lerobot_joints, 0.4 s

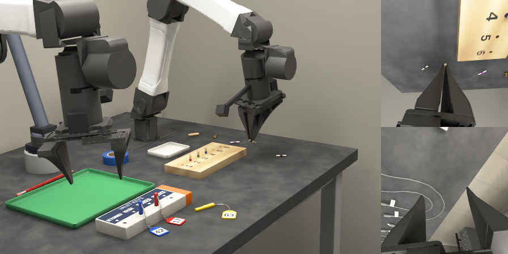R joints -2 27 62 85 91 51, 444 -286 156, 10 -3 -99, 80 60 7, 75. L joints 2 16 99 65 105 76, 388 294 59, 0 26 -96, -96 27 7, 4. Camera 1117 -959 495, -56 78 -27, 81 58 -3
{"right_j1.pos": -2.4, "right_j2.pos": 27.2, "right_j3.pos": 62.1, "right_j4.pos": 84.6, "right_j5.pos": 91.3, "right_j6.pos": 51.0, "right_grip.pos": 100, "left_j1.pos": 1.7, "left_j2.pos": 16.1, "left_j3.pos": 99.2, "left_j4.pos": 65.0, "left_j5.pos": 105.3, "left_j6.pos": 75.6, "left_grip.pos": 5}

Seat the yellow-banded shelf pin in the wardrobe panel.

{"right_j1.pos": -2.4, "right_j2.pos": 27.2, "right_j3.pos": 62.1, "right_j4.pos": 84.6, "right_j5.pos": 91.3, "right_j6.pos": 51.0, "right_grip.pos": 100, "left_j1.pos": -6.4, "left_j2.pos": 13.5, "left_j3.pos": 102.0, "left_j4.pos": 67.8, "left_j5.pos": 89.8, "left_j6.pos": 63.4, "left_grip.pos": 0}
